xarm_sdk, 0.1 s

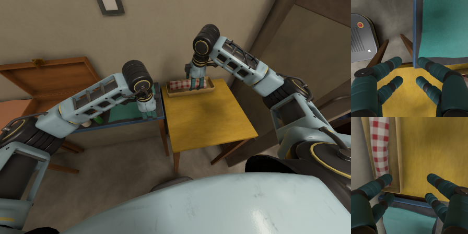R 538 -233 176, 26 -3 -96, -96 10 -26, 53, tips 19 -34 131, 19 35 131, -19 35 131, -19 -34 131. L 444 0 141, 18 -2 -98, 98 -12 18, 23, tips 18 19 131, 19 -19 131, -19 -19 131, -19 19 131. Base. Camera 121 -21 568, 52 -15 -84, -28 -96 0
right.set_servo_cartesian([538.2, -233.2, 176.1, -164.7, -0.1, -95.7])
right.set_gripper_position(406)
right.move_thumb(18.7, -34.5, 131.2)
right.move_index(18.6, 35.0, 130.9)
right.move_middle(-18.6, 34.8, 131.1)
right.move_ring(-18.6, -34.2, 130.8)
left.set_servo_cartesian([444.0, 0.1, 140.9, 169.8, -0.3, 83.0])
left.set_gripper_position(172)
left.move_thumb(18.3, 19.4, 131.1)
left.move_index(18.6, -19.4, 131.0)
left.move_middle(-18.6, -19.0, 130.6)
left.move_ring(-18.6, 18.9, 130.7)
base.move(0.0, 0.0, 0.0)

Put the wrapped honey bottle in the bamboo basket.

finish()
